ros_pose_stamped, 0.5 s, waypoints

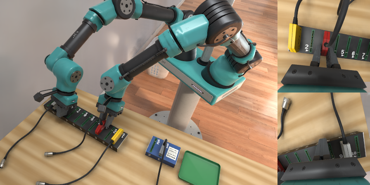R 844 -48 47, 35 10 -93, 27 -96 0, 0. L 716 90 54, 43 19 -88, 40 -92 0, 20. Camera 939 511 693, -48 -53 -70, -80 59 10
right_pose: {position: {x: 0.8439, y: -0.0475, z: 0.0470}, orientation: {x: -0.973, y: -0.134, z: -0.184, w: 0.025}}
right_gripper: {position: 0.0000}
left_pose: {position: {x: 0.7165, y: 0.0896, z: 0.0536}, orientation: {x: -0.949, y: -0.199, z: -0.238, w: 0.050}}
left_gripper: {position: 0.0197}

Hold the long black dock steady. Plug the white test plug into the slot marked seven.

right_pose: {position: {x: 0.8408, y: -0.0480, z: 0.0471}, orientation: {x: -0.973, y: -0.143, z: -0.179, w: 0.028}}
left_pose: {position: {x: 0.7118, y: 0.0875, z: 0.0608}, orientation: {x: -0.953, y: -0.186, z: -0.235, w: 0.049}}
left_gripper: {position: 0.0319}
